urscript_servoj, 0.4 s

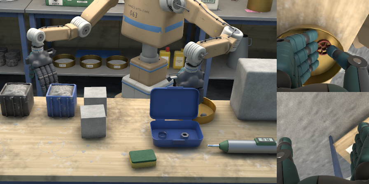R joints 50 13 54 15 -101 -83, 661 -241 737, 0 0 -100, 0 100 0, 156, tips 0 -96 181, 43 93 184, 14 93 184, -14 93 184, -43 93 184. L joints 9 75 90 82 -98 67, 409 567 847, -6 -12 -99, -44 -89 13, 20, tips 0 23 181, 43 -23 183, 14 -23 183, -14 -23 183, -43 -23 183. Torso joints 437. Camera 1647 1369 1699, -66 -58 -49, -68 73 5
servoj([0.8810, 0.2261, 0.9454, 0.2540, -1.7579, -1.4525]) # right
rq_move(0) # right
set_thumb([0.000, -0.096, 0.181]) # right
set_index([0.043, 0.093, 0.184]) # right
set_middle([0.014, 0.093, 0.184]) # right
set_ring([-0.014, 0.093, 0.184]) # right
set_little([-0.043, 0.093, 0.184]) # right
servoj([0.1517, 1.3039, 1.5757, 1.4256, -1.7178, 1.1751]) # left
rq_move(222) # left
set_thumb([0.000, 0.023, 0.181]) # left
set_index([0.043, -0.023, 0.183]) # left
set_middle([0.014, -0.023, 0.183]) # left
set_ring([-0.014, -0.023, 0.183]) # left
set_little([-0.043, -0.023, 0.183]) # left
set_torso([0.437])

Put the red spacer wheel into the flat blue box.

servoj([0.8815, 0.2260, 0.9432, 0.2538, -1.7560, -1.4529]) # right
servoj([0.0703, 1.4438, 1.6993, 1.5105, -1.6061, 1.2583]) # left
rq_move(246) # left
set_thumb([0.000, -0.005, 0.168]) # left
set_index([0.043, -0.013, 0.180]) # left
set_middle([0.014, -0.013, 0.180]) # left
set_ring([-0.014, -0.013, 0.180]) # left
set_little([-0.043, -0.013, 0.180]) # left
